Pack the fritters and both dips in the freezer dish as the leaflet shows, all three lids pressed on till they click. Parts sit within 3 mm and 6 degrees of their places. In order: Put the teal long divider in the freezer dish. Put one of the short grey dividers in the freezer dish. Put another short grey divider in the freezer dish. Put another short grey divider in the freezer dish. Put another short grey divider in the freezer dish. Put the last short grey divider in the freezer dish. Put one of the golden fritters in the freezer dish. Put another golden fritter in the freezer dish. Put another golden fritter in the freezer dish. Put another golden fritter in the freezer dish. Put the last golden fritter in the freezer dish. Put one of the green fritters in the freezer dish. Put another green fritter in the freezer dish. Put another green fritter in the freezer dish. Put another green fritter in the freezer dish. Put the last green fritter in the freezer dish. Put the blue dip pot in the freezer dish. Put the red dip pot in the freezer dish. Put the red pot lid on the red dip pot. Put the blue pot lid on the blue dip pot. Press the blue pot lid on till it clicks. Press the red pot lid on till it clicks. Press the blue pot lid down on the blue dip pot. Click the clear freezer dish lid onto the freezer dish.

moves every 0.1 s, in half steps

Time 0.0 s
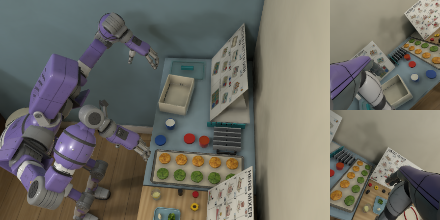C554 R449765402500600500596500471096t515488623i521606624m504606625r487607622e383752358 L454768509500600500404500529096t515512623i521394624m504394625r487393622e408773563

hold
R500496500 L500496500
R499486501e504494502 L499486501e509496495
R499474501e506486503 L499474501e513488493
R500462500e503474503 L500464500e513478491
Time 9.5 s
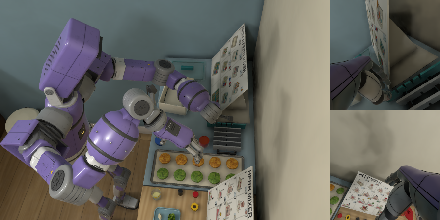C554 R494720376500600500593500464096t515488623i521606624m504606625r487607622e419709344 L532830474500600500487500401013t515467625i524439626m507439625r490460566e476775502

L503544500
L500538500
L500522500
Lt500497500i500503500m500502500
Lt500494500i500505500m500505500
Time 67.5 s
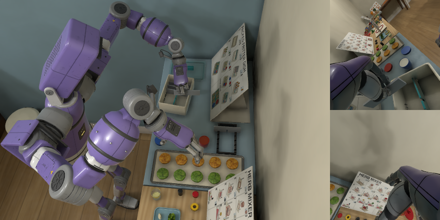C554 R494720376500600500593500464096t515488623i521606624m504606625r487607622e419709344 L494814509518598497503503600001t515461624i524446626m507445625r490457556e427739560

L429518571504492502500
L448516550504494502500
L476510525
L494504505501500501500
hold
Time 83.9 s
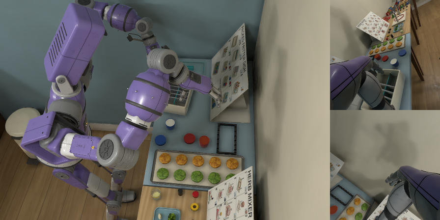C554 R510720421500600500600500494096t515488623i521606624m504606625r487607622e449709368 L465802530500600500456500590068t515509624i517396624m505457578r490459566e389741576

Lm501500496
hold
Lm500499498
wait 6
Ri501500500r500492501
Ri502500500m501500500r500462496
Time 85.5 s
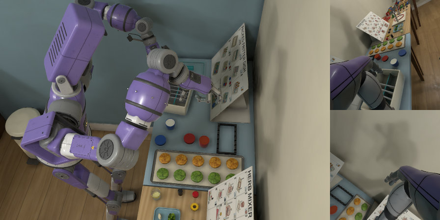C554 R510720421500600500600500494096t515488623i524605624m506606625r490540570e449709368 L465802530500600500456500590072t515512623i515395624m506456574r490459566e389741576

Rr500500496
hold
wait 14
R500502503501500501500
R500506508507498502500
R498514521514494503500
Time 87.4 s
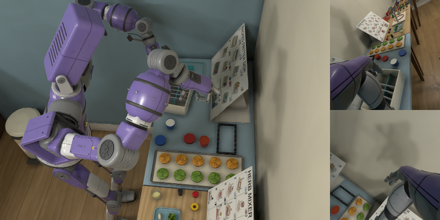C554 R510721422499600501600501495096t515488623i524605624m506606625r490540567e449709368 L465802530500600500456500590072t515512623i515395624m506456574r490459566e389741576

R496524534522492507500e503514492
R493530545529490511500e502518487
R486530556538490514500e503524486
R479536566547490519500e505532482
R470524577557490524500e502536479
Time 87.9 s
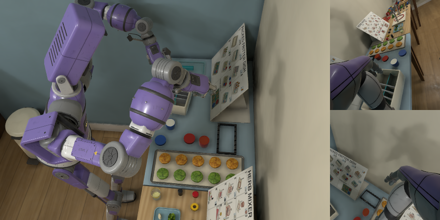C554 R506728438486593534599513506096t515488623i524605624m506606625r490540567e450715365 L465802530500600500456500590072t515512623i515395624m506456574r490459566e388741576

R463524578565492532500e504542478
R457510580573496538500e502546476
R453494576579500547500e500552473
R453476567584504556500e500556473
R460460554591510569500e494558470
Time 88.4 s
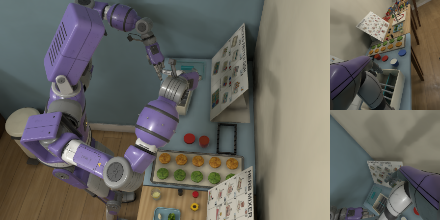C554 R494725459458540581588540525096t515488623i524605624m506606625r490540567e450727359 L465802530500600500456500590072t515512623i515395624m506456574r490459566e389741576

R473446533592514579500e491562470
R494436511593518589500e487564468
R520442487592522600500e484568468
R545454461589526605500e479564468
R569478439586530614500e473564468
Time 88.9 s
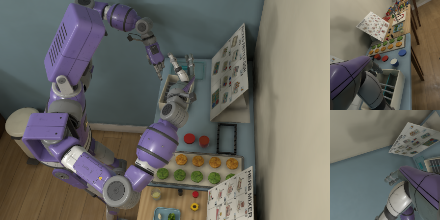C554 R498708457487441580547567557096t515488623i524605624m506606625r490540566e447742351 L465802530500600500456500590072t515512623i515395624m506456574r490459566e389741576

R590516420583532622500e470564470
R600558408580536628500
R596602401573538629500
R582648400568540630500e460552474
R556684402563542633500e459550476
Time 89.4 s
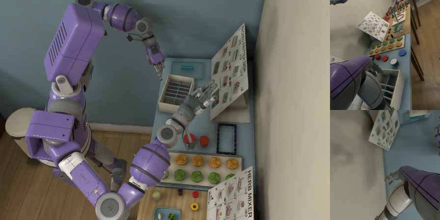C554 R525732430583448520505542590096t515488623i524605624m506606625r490540566e438756344 L465802530500600500456500590072t515512623i515395624m506456574r490459566e389741576

R524704408560544633500
R489702412561546631500
R462680418566552627500
R448638431564552610500
R444600445560552594500
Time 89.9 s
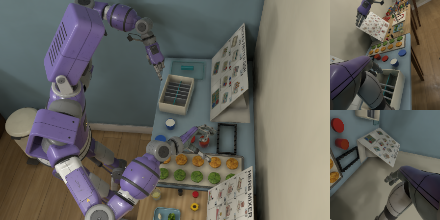C554 R518781408583553480525497597096t515488623i524605624m506606625r490540566e427764338 L465802530500600500456500590072t515512623i515395624m506456574r490459566e389741576

R445570455556552582500
R448550464550550571500
R449538474543548561500
R450530478537544555500e487506495
R453522484532540549500
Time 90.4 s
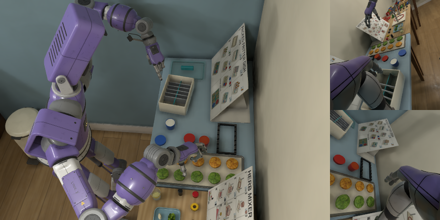C554 R503794400530594487568488573096t515488623i524605624m506606625r490540566e423765335 L465802530500600500456500590072t515512623i515395624m506456574r490459566e389741576

R455516487527536544500
R462512491521530535500
R469508493516524529500
R476506495512518522500
R485502495508512514500
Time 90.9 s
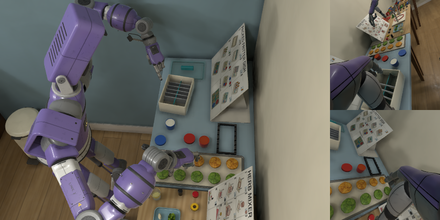C554 R493797399502600499584498554096t515488623i524605624m506606625r490540566e420764334 L465802530500600500456500590072t515512623i515395624m506456574r490459566e389741576

R493502498504506507500
R497500500
hold
R500500500
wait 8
R528514512500510500500t500504501i500493501m500496500 L502498493497504500500t500490501i500504501
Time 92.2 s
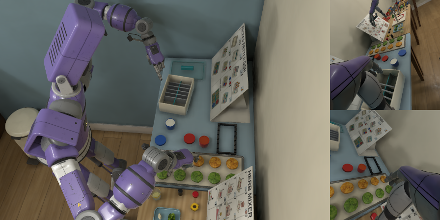C554 R492797399501600500585499552096t515488623i524605624m506606625r490540566e420764334 L465802530500600500456500590072t515512623i515395624m506456574r490459566e389741576

R556530525500520500500t500510501i500487501m500490500 L505496485494508497500t500484502i500509502
R581546537500526503500t500511501i500486500m500488500 L509496478492512497500t500484501i500513501
R592554540500532500500t500513500i500489500m500488500 L511498476492514497500t500486500i500513500
R599562545499534499500t500511500i500495500m500489500 L510500472490516495500t500488500i500511500
R596564545499534499500t500505500i500496500m500495500 L510500469487516495500t500488500i500512500
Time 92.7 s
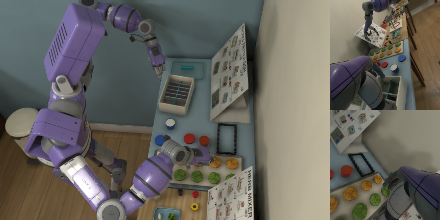C554 R512808407499600500595501531069t515505624i524587625m506590625r490540566e435774348 L467801525503600493466507594040t515490624i516413625m506456574r490459566e393742576

R597566546499536499500t500502500i500499500m500499500 L513500464486518497500t500488500i500512500
R597564544500536497500t500504500i500497500m500499500r500501498 L516500464486520497500t500490500i500511500
R599566545500536497500t500502500i500499500m500498500r500501500 L516502461486522497500t500496500i500508500
R595564543499534499500t500503500i500498500r500500499 L514502460486522497500i500504500m500500499r500500499
R590560542497532497500t500499500i500501500r500500501 L516504458483522496500m500500501r500501500
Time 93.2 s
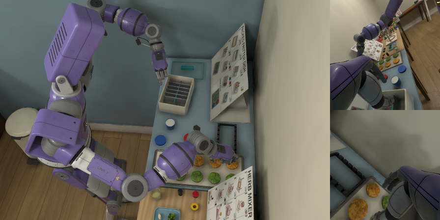C554 R534824418499600501600501504062t515509624i524585625m506587625r490541566e451780375 L470801515504598482482519597021t515478624i516427626m506456574r490459566e403744576

R578550534499528496500 L516504458482522498500m500500501
R549534523499518496500 L517504457483524499500t500497499i500504499m500500499r500500499
L517504457483524499500t500498500i500502500m500500499r500500501
L516504455483522499500t500498500i500502500r500499500
L516504458484522501500t500498500i500502500m500500499r500500499
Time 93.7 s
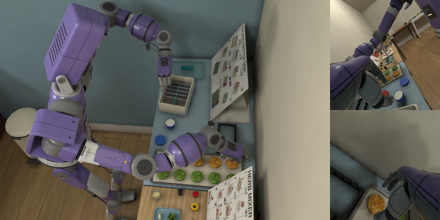C554 R547832423500600500599500488063t515508624i524585625m506586625r490541566e456778391 L475802503499594465504535594018t515476624i516430625m506457573r490460566e416749573

R500502500500500500500 L517504462486522502500t499500500i499500500m500500501r500500501
L517504462486520502500t500497500i500503500m500500499r500500499
L516504464487518501500t500499500i500501500m500500501r500500501
L514502465487518501500t500497499i500503499r500500499e546512476
L513502469489516502500t500501500i499500500r500500501
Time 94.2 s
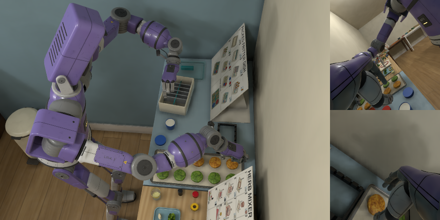C554 R547832424500600500599500488063t515508624i524585625m506586625r490541566e456778391 L478803493490589455519546587014t515473624i516432625m506457574r490460565e429753567

L511502474491514502500
R501498499 L505502485496508501500
hold
L500500500
hold
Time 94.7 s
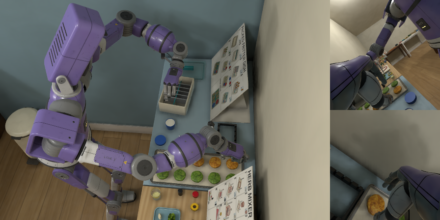C554 R547832423500600500599500488063t515508624i524585625m506586625r490541566e456778391 L480803489486587452524550583015t515475624i515431625m506457574r490460566e434755564

hold
hold
R501514501500490500500
R504528502500480500500
R503538500500476500500
R503534500500482500500
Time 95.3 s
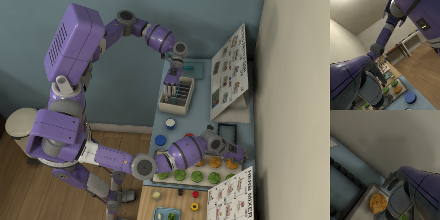C554 R548837423500600500600500499063t515508624i524585625m506586625r490541566e456779391 L480803489486587452524550583015t515475624i515431625m506457574r490460566e434755564

R500536500500490500500
R501530501
R500520500
hold
hold
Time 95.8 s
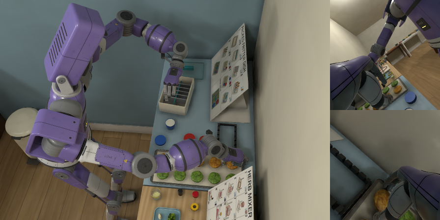C554 R548843424500600500600500503063t515508624i524585625m506586625r490541566e456780394 L480803489486587452524550583015t515475624i515431625m506457574r490460566e434755564

hold
Rt500503500i500497500m500497500
Rt500505500i500495500m500495500
Rt500505500i500495500m500495500
Rt500505500i500495500m500495500
Rt500504500i500495500m500495500
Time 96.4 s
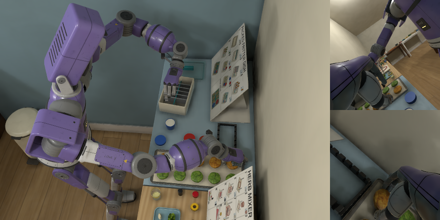C554 R548843423500600500600500503052t515513624i524579625m506580625r490541566e456780394 L480803489486587452524550583015t515475624i515431625m506457574r490460566e434755564

Rt500499500i500495500m500498500
Ri500498500m500501500
Rt500505500m500498500r500500499
Rt500511499i499498500m500496499r500500497
Rt500510499
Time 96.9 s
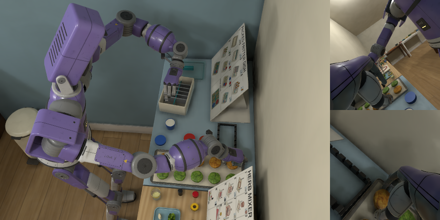C554 R548843423500600500600500503049t515515624i524577626m506579625r490541564e456780394 L480803489486587452524550583015t515475624i515431625m506457574r490460566e434755564

Ri499496499m500495499r500500497
Ri500495499r500500497
Rm500495499r500500497
Rr500500497
hold
Rr500501497
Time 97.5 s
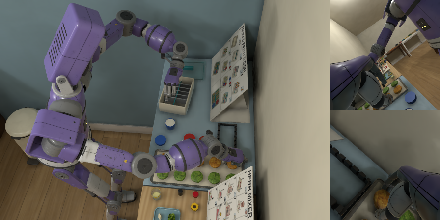C554 R548843423500600500600500503046t515516624i524576625m506577625r490541559e456780394 L480803489486587452524550583015t515475624i515431625m506457574r490460566e434755564

R500498500t500508499i500496500m500496499
R499480501
R494462505503500500500r500501499
R471456521514504501500e486506453
R445462540525506501500
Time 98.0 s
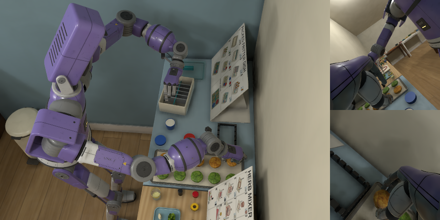C554 R546837426500600504600500502044t515517624i524575625m506577625r490542557e455781389 L480803489486587452524550583015t515475624i515431625m506457574r490460566e434755564

R424468554533508500500
R414470563537510499500
R408472569538512500500t501508500i499496500m500495500
R408474569538512500500
R407474570540512499500
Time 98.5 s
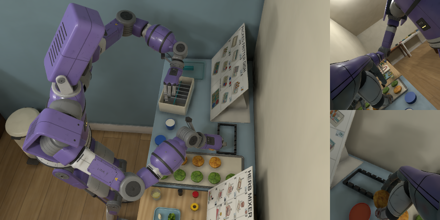C554 R525828443503594534600499492043t515517625i523574626m506576625r490542557e443793377 L480803489486587452524550583015t515475624i515431625m506457574r490460566e434755564

R410476567540510499500e445548488
R410476567538510497500e444548495
R410478567540510496500e437552506
R407478570538510494500e430558518
R405478571538512494500e422558528
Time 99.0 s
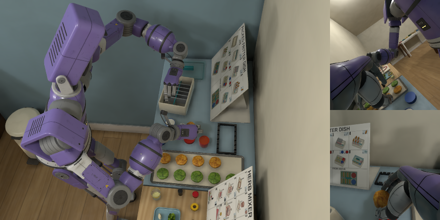C554 R501821461512577563598500482042t515518625i523574626m506575626r490542557e427806377 L480803489486587452524550583015t515475624i515431625m506457574r490460566e434755564

R409480570537512493500e419554536
R409480570539510492500
R417480563534510493500
R428482555529508493500
R456488535517504495500
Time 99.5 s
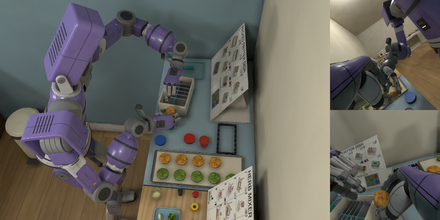C554 R481815477522555581596500473042t515518625i523574626m506575626r490542557e405819389 L480803489486587452524550583015t515475624i515431625m506457574r490460566e434755564

R482496513509502498500
hold
R501502499
hold
hold
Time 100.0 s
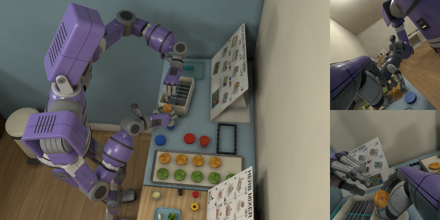C554 R478814480524550583596500472042t515518625i523574626m506575626r490542557e401820390 L480803489486587452524550583015t515475624i515431625m506457574r490460566e434755564

R501488507499498499500
R504476516
R505468520499498499500
R504468519e525496518 Lt500498500i500503500
R502478511 Lt500496500i500505500
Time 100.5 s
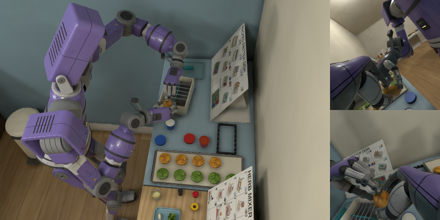C554 R479808484524550583596499473042t515518625i523574626m506575626r490542557e405819394 L480803489486587452524550583014t515474624i515433625m506457574r490460566e434755564

Lt500496500i500505500
Lt500496500i501506500
Lt500497500i501506500
Lt500497500i501506500
Lt499497500i500506500
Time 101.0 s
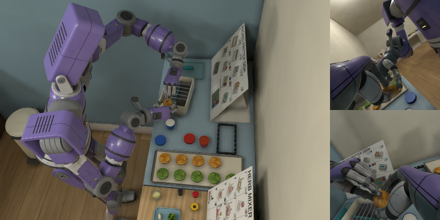C554 R479808484524550583596499473042t515518625i523574626m506575626r490542557e406819394 L480803489486587452524550583004t515468624i516441626m506457574r490460566e434755564

Lt500496500i500501500
Lt500499500i500503499
Lt501497499i501505498m500500498r500500498
Lt500496499i501507498m500500497r500500497
Lm500500497r500500497
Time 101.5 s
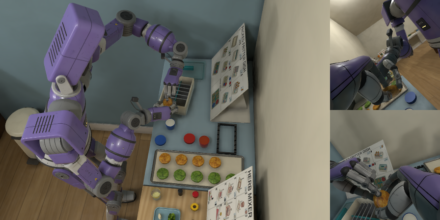C554 R479808484524550583596499473042t516518625i523574626m506575626r490542557e406819394 L480803489486587452524550583003t515468624i516442626m506456572r490460564e434755564

Li501505499m500500497r500499498
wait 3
Rt500505499i501498499m500497499
Rt500502500i500499500m500499500
Rt500499500i500501500m500501500
Rt500499500i499502500m500502500
Rt500499500i500502500m500502500
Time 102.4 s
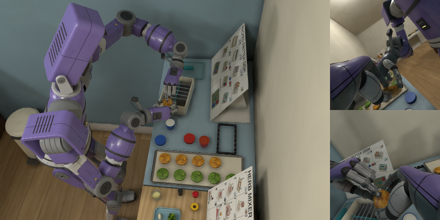C554 R479808484524550583596499473046t515516625i524575626m506577626r490542557e406819394 L480803489486587452524550583003t515468624i516443626m506456569r490459562e434755564

Rt500498500i500502500m500502500
Rt500495500i500506500m500505500r500499501
Rt500491500i500509500m500508500r500499505
Rt500493500m500506500r500498506
Rt500497500r500499506
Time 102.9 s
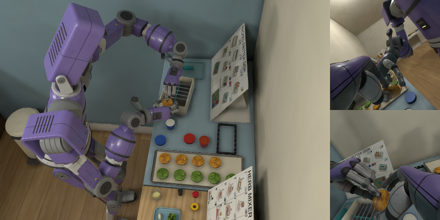C554 R479808484524550583596499473063t515507625i524585626m506585626r490541561e406819394 L480803489486587452524550583003t515467624i516443626m506456569r490459562e434755564

Rr500499504
Rt500501500r500500503
hold
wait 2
Lt501496499i500504499r500500499
R499500499 L500498500
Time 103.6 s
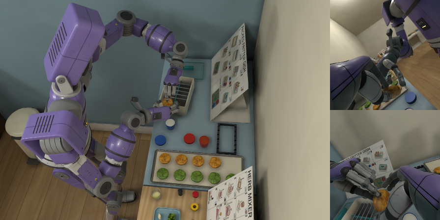C554 R479808484524550583596499473063t515508625i524585626m506586626r490540566e406819394 L480803489486587452524550583003t515467624i516443626m506456569r490459562e434755564

R496498487 L501490504
R493496474 L501480507
R492492464 L502474509
R497494459497500500500 L502474514503500500500
R520502454486498502500 L504488537513500496500
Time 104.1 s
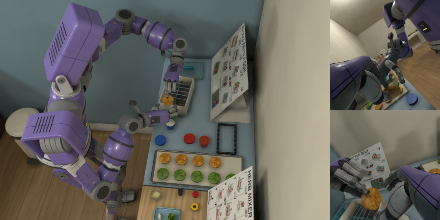C554 R477807477524551583596499473063t515508625i524585626m506586626r490540566e405818389 L480798491486587453524549584002t515467624i516443626m506456569r490459561e433753565

R546512447474496507500e561474454 L507504561526500493500
R568520438466496510500e581462452 L511520583537500490500
R575528431459494511500 L512528592541500489500
R578532428457494510500 L512532598543500488500
R578534431457494510500 L509536598543500488500
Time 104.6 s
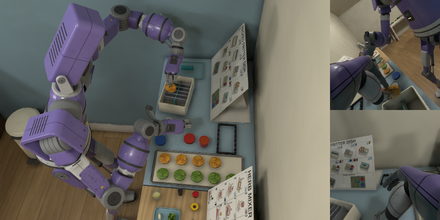C554 R493813461516575564598499478063t515508625i524586626m506586626r490540566e422809378 L483804513495598481527519594002t515467624i516443626m506456569r490459561e428749568

R576534432457496510500 L510536599537500490500e487488507
R578534431457496510500 L512536598527500494500e493492504
R579536430454494509500 L513536597516500496500e496498501
R576540432456494508500 L509534587
R579536432456494508500 L506518557
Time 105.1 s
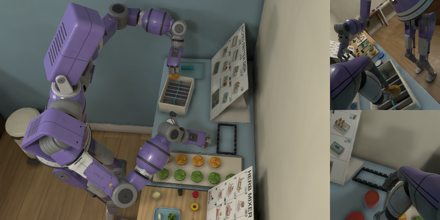C554 R513823441506595531599499483063t515508625i524586626m506586626r490540566e437797375 L486813539500600501528499596002t515467624i516443626m506456569r490459561e426748569

R573540435457496507500
R570534438459496505500
R559530446466496504500 L500500497
R538518468477496502500
hold
